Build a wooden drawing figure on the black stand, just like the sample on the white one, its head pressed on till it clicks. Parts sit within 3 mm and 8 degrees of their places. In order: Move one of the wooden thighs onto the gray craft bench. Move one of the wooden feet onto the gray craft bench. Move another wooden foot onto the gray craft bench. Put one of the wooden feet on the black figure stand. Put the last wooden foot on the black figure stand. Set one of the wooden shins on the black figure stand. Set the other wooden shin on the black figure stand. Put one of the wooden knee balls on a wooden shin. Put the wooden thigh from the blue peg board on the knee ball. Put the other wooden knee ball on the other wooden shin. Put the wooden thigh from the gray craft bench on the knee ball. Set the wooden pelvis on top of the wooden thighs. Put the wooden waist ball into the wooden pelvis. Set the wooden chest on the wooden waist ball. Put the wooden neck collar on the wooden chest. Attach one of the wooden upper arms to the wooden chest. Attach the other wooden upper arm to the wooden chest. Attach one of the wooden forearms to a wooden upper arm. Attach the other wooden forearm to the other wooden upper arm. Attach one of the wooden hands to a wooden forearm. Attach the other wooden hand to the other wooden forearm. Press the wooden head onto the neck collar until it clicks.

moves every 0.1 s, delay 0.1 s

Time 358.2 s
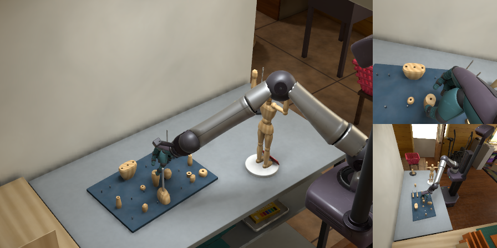C537 R468852645465593488468500595024t515520624i515574625m506543574r491540566l479539560e571756635

hold
R502499501
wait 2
R501504500
R501510500
R501516500
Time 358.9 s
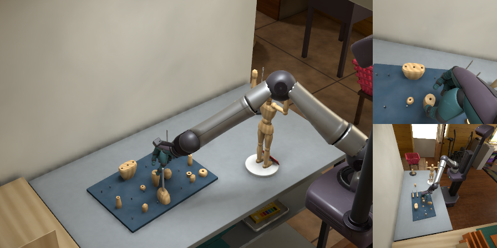C537 R468853645465593488468500595024t515520624i515574625m506543574r491540566l479539560e571756635

R501519500
R501518500499500501500
R501516500e495511503
R501510501
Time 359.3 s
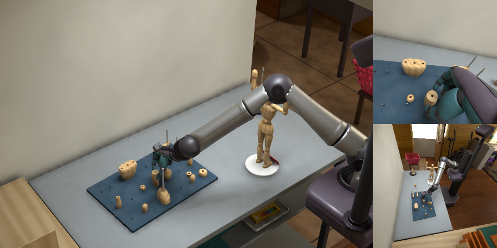C537 R468859645465593488468500595024t515520624i515574625m506543574r491540566l479539560e569760634

R501505500
hold
hold
hold
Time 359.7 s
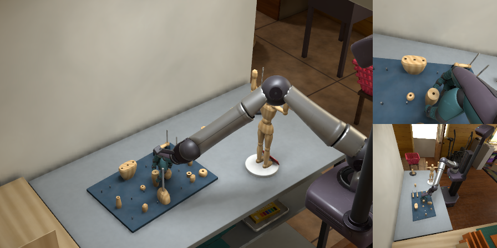C537 R468862645464593487468500595024t515520624i515574625m506543574r491540566l479539560e568761635

Rt500505500i500496500
hold
Ri500495500
Rt500504500i500496500
Rt500504500i500495500
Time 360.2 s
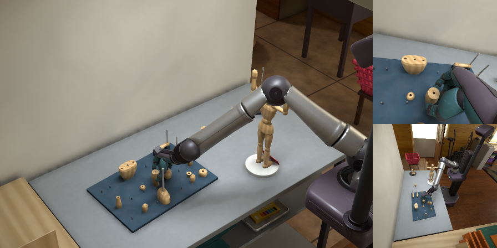C537 R468862645464593487468500595017t515524624i515570625m506543574r491540566l479539560e568761635

Rt500504500i500495500
Rt500502499i501497499l500500499
Rt500508498i501492498m500500498r500500498l500500498
Rt501513496i502487496m500500497r500500497l501500497
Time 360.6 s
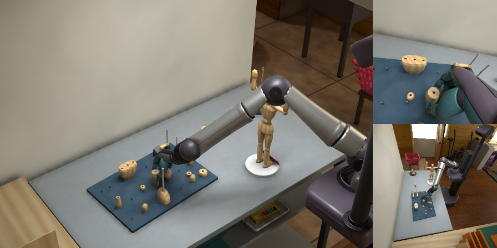C537 R468862645464593487468500595015t515526625i515567626m506543574r491540566l479539560e568761635

Rt501514496m500500497
Rt501514496i502487496m500500497r500500497l501501497
Rm500500497r499500497
R501497500t501513497m500500497l500500498
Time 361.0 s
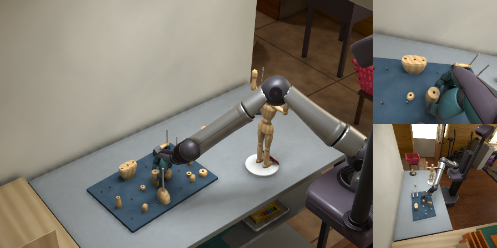C537 R468862645464593487468500595013t515527624i516567625m506544570r491540563l479539557e568761635

R502487500m500500497r500500497l500500498
R502475501
R506458505501504500500m500500497r500501497l500501498
R511446511500508500500
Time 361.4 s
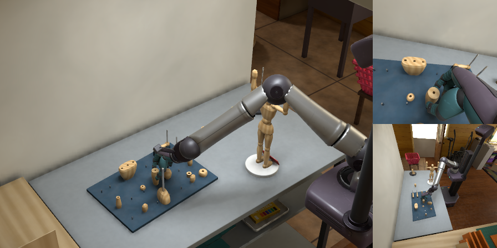C537 R468859645464593487468500595013t515527624i516566625m506544567r490540559l479540554e569760635

R519440520500513500500e524469502
R527441529500517500500i501487497m500501498r500501498l500501498e527469504
R533447537500519500500
R537452541500520500500
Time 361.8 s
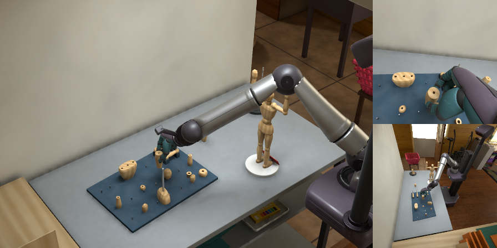C537 R473841651463593492480500598013t515527624i516566625m506544564r490541557l478541552e577750635

R540457546500520500500r499502499
R542460548500520500500
R542464549500520500500e526482506
R543467550500520499500e525485507
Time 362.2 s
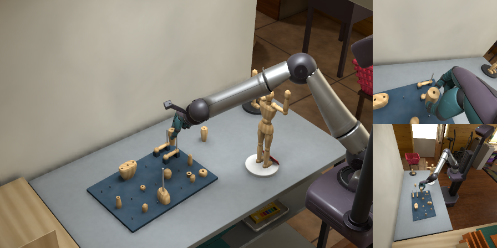C537 R485826666462592501503500600013t515527624i515566625m506545563r490543556l478542551e587740636

R544470551500520499500e523487507
R544471552500520500500e521488506
R545473552500520500500e520490506
R545475553500520500500
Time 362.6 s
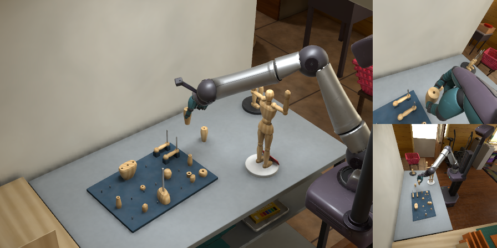C537 R499816683463592510525500597013t515527624i515566625m506545563r490543556l478542551e595735638

R546478553500520500500
R546479554500520500500
R546480554500520500500
R547482555500520500500
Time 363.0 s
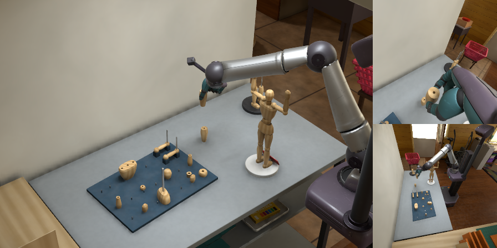C537 R514808701466592518547500588013t515527624i515566625m506545563r490543556l478542551e601733640

R546484555500520500500e508504515
R547486555500520500500e507507518
R547488555500520500500
R547489555500520500500
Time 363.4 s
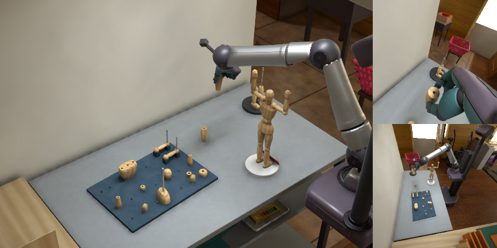C537 R529803719471592525566501575013t515527624i515566625m506545563r490543556l478542551e604733644

R547491556500519500500
R547493556500519500500
R548496556500519500500
R547499556501520500500e497527530
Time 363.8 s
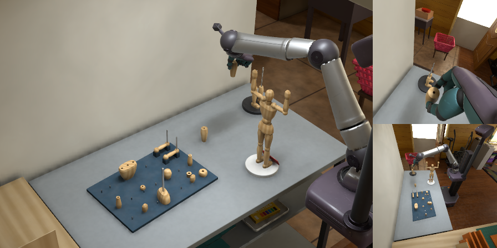C537 R545800738477593530581501559013t515527624i515566625m506545563r490543556l478542551e605737650

R547504556501520500500e496533533
R546509555501519500500e495538536
R543519552500517500500
R539527546500515500500
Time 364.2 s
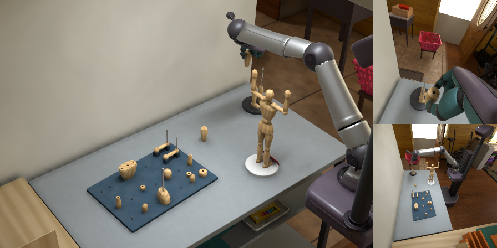C537 R561801757485593535592501539013t515527624i515566625m506545563r490543556l478542551e604747660

R528532532500511500500
R517531518
R507521507
hold
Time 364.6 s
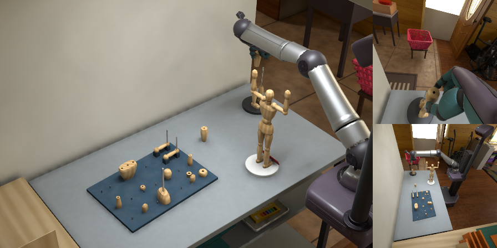C537 R571810770490593536597501526013t515527624i515566625m506545563r490543556l478542551e602759669

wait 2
R501499499
hold
R500500498501500499500
R499501498502500497500
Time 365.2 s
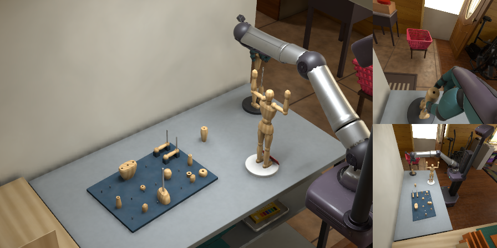C537 R572813770490593536597501525013t515527624i515566625m506545563r490543556l478542551e602760670

R498503497502500496500
R499504498
R501505498
R502505499
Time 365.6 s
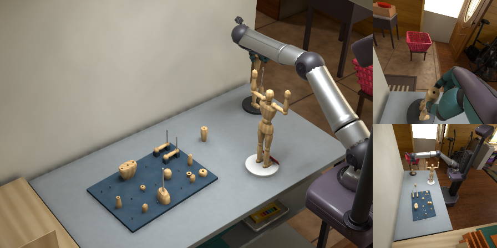C537 R571814770493592538597497525013t515527624i515566625m506545563r490543556l478542551e601760669

R501506499
R501505500
R501505499
hold
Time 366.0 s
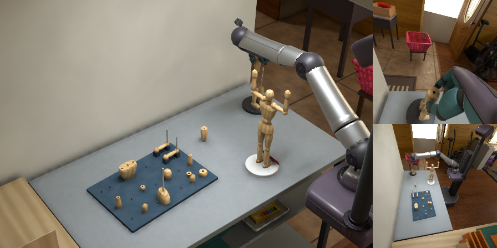C537 R571816770493592538597497525013t515527624i515566625m506545563r490543556l478542551e601761669

hold
hold
R501510499
R501522500
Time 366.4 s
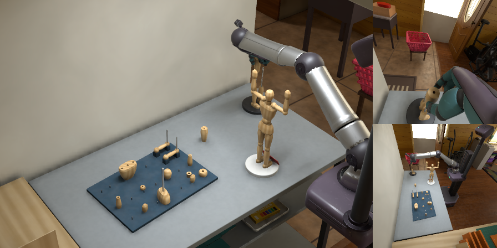C537 R571817770493592538597497525013t515527624i515566625m506545563r490543556l478542551e601761669

R501537500
R501544500
R501542499
R501534499e499514507
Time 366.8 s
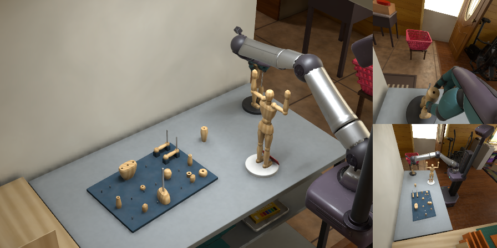C537 R571827770493592538597497525013t515527624i515566625m506545563r490543556l478542551e600763671

R501521499
R501510499
hold
hold
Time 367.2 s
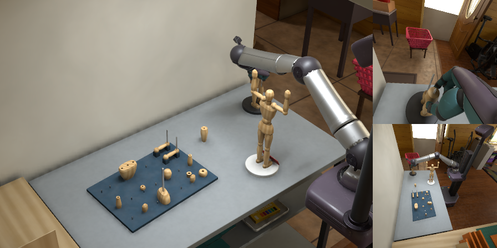C537 R571836770493592538597496525013t515527624i515566625m506545563r490543556l478542551e600766672

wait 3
R500500499
hold
hold
Rt500507498i501493498
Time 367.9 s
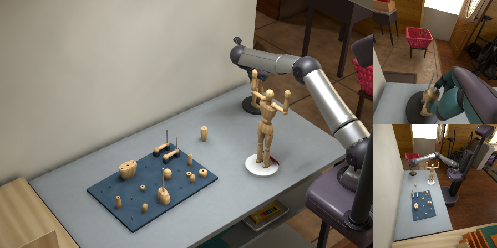C537 R571836770493592538597496525014t515527624i515567625m506545563r490543556l478542551e600767672

R500499499t500499500i500499500
R500498499t500498500i500502500
R501496499t500496500i500504500
R501487499500499500500t500490500i500510500m500499503r500499502l500499501
R501475499500497500500t500480500i501521499m500500506r501496503l501497503
R500459497500492500500i501517500m500500506r500499505l501498505
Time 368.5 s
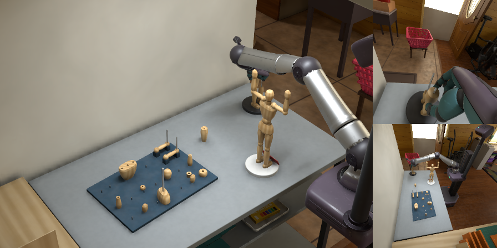C537 R571835770493592538597497525021t515522624i515572625m506544564r490543556l478541551e600766672

R498446495500485500500i500509500m500500506r500499504
R495439491499480500500m500499505r500501505l500500502
R491437487499476500500l500500502e525455479
R486441481499475500500m500500502r500500503e525458478
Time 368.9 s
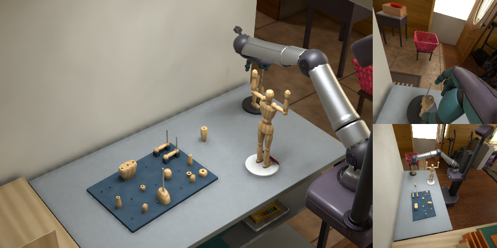C537 R570820768488592537592496538046t515505624i515589625m506544572r490541562l478539556e604755668

R480445476499475500500r500500502l501500502e524462477
R474451470499475500500
R470458465499475500500r500499501l500500502
R466467461499475500500r500499501
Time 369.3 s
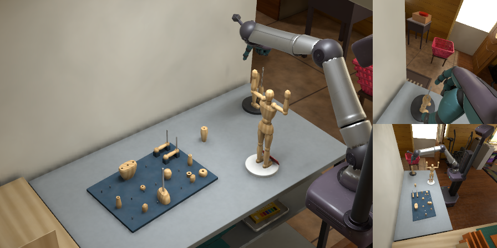C537 R563801761479593531578497563046t515505624i515588625m506544574r490541565l479539558e612741660

R463474458499475500500l500500501
R461482456499474499500
R459487455499474499500
R459493454499474499500e508489486
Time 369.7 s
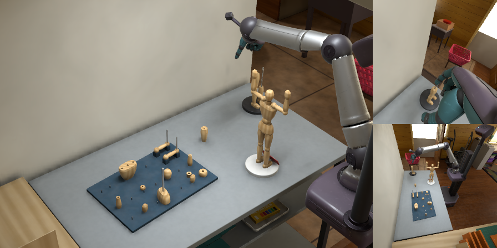C537 R551792748472593522556497583046t515505624i515588625m506544574r490540566l478539559e616733651

R458497454499475500500e507492490
R459501454499475500500e506494493
R459504455499475500500e503496495
R459507455499475500500e501498497
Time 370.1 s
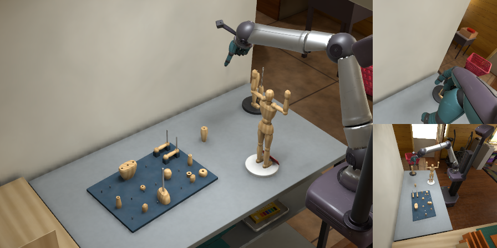C537 R536791733468594512530498595046t515505624i515588625m506544574r490540566l479539559e618730647

R459509454499475500500e499500500
R459512454500475499500e497502502
R459513455500474499500
R459515455500474499500
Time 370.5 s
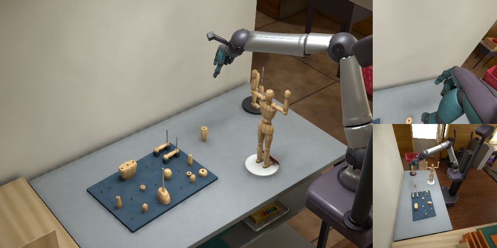C537 R522793717466594502502498600046t515505624i515588625m506544574r490540566l479539559e618729646

R458516455499474500500
R459517455499475500500
R459518456500475499500
R459519456500475499500e484518517
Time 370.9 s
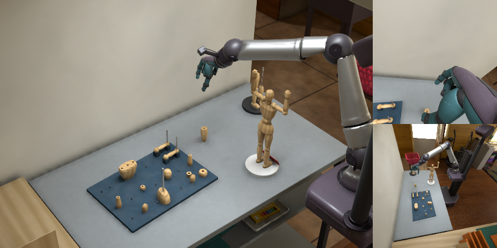C537 R508799702468595492472499596046t515505624i515588625m506544574r490540566l479539559e615732649

R459520456500475499500e482522519
R459521456500475500500e480525520
R459520456500475500500
R459521455500476500500
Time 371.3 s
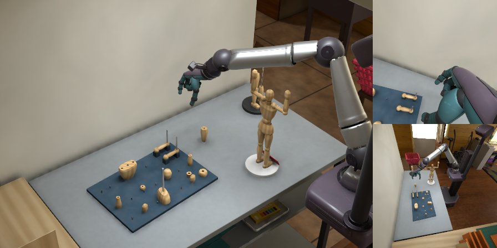C537 R494806687474595483446500584046t515505624i515588625m506544574r490540566l479539559e609738654

R460520456500478500500
R465516461500484500500
R473511469500490500500
R484505481
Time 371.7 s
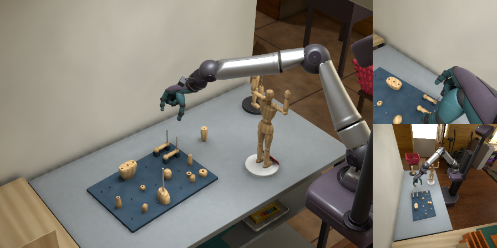C537 R480813673479595477426500567046t515505624i515588625m506544574r490540566l479539559e600747658

hold
hold
hold
hold
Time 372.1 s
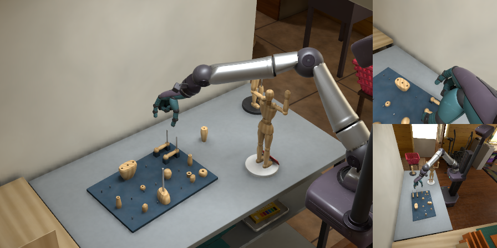C537 R476814668480595477424500565046t515505624i515588625m506544574r490540566l479539559e596749657

hold
hold
R502498500
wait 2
R502499500
Re497492490
Re494487481
Re492483475
Re492485474
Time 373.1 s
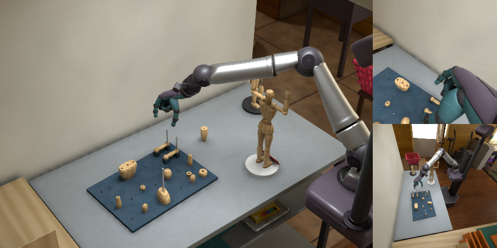C537 R476814668480595476424500565046t515505624i515588625m506544574r490540566l479539559e595747655

Re491487475
Re491488475
Re491490476
hold
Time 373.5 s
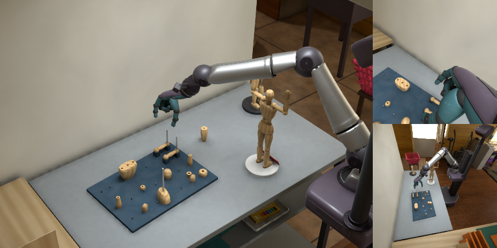C537 R476814668480595476424500565046t515505624i515588625m506544574r490540566l479539559e593742646

hold
hold
hold
hold
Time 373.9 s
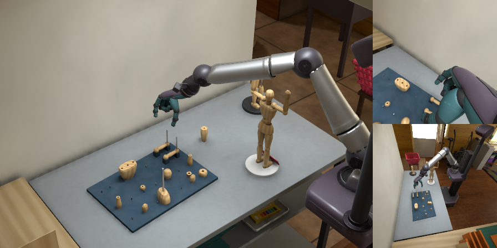C537 R476814668480595477424500565046t515505624i515588625m506544574r490540566l479539559e591740642

Ri500501500
Rt499497501i500504501
Rt499491501i500510500
Rt500487500i501513499
Rt501487498i501512498
hold
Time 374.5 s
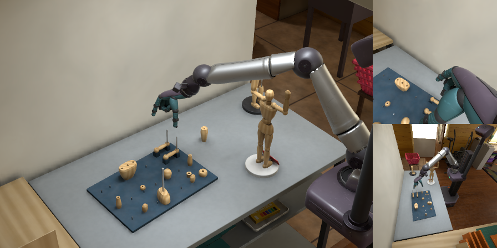C537 R476814668480595477424500565065t515493625i515602625m506544574r490540566l479539559e591740642

Ri500502499
hold
hold
R499504496t499509501i499491500
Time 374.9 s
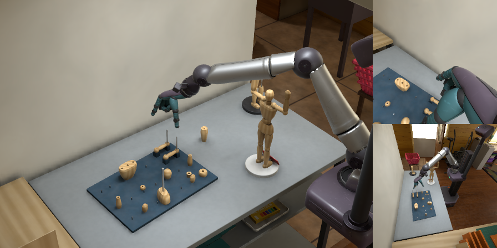C537 R476814668480595477424500565070t515488623i516602625m506544574r490540566l479539559e591740642

R495510491500499500500t499512501i499489500
R491518485500498500500t500514500i500489498
R488523482500497500500t500511495i500489488
R487528479500496500500t500512489i501488483
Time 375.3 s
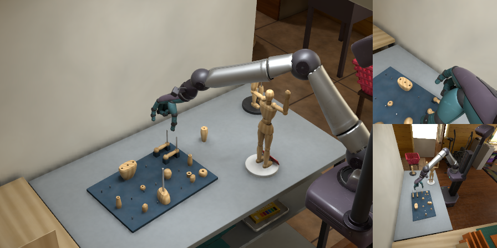C537 R474818665481595476423500564049t515502624i515589624m506544574r490540566l479539559e589741642

R485531476500495500500t500512484i501490486
R484533475500495501500t501511487i501490493
R483535474500494501500t501512493i501491499
R483536474501495500500t500502498i500500499
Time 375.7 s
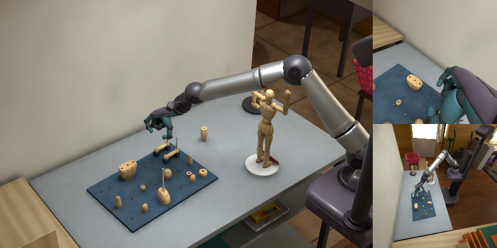C537 R468829658482595475419500559026t516517608i516573608m506544574r490540566l479539559e583746641

R483537474501494500500t500504499i500497499m500500499r500500499l500500499
R483537474501495500500i500498500m500500501r499500500l501500500
R484538475500495500500t501503500m500500501r500500501
R485539476500495500500t501500500i500500501r500500501l500500501
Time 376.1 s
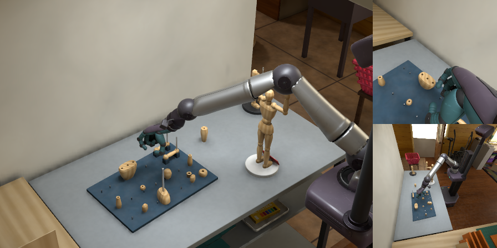C537 R462841649484595475416500554019t516523606i517570607m506544574r490540566l479539559e576753639

R485540477500495501500t501502499i501497499m500500499r500500499l500500499
R487541480500495501500t500502500i500499500m499500500r500500499l500500501
R489540483500495501500t500502500i500497499m500500499l501500500
R493539488500495500500i500501500m500500501r500500501
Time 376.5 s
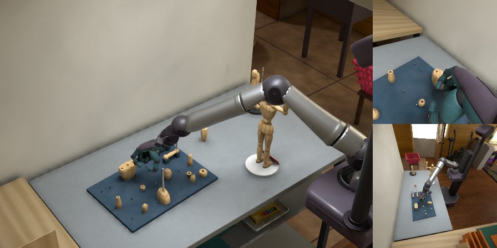C537 R457855642485595474413500549016t517525606i517568607m506544574r490540566l479539560e568763637

R495535491500496500500
R498530495
R500523497
R501514500
